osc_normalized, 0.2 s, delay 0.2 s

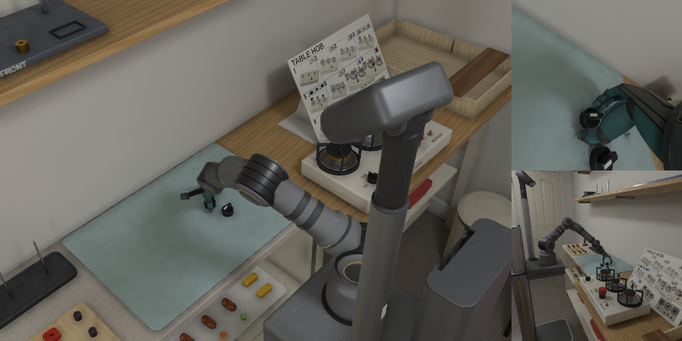R 585 -34 23, 0 0 -100, 78 -62 0, 49, tips 13 9 104, 18 70 105, 3 70 105. Base. Camera -321 689 1159, 53 -53 -66, -73 -69 -3

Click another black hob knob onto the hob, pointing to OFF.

[0.000, 0.000, 0.000, 0.000, 0.000, 0.000, 0.09, 0.000, 0.012, 0.000, 0.000, -0.016, 0.000, 0.000, -0.009, 0.000, 0.000, 0.000, 0.000]
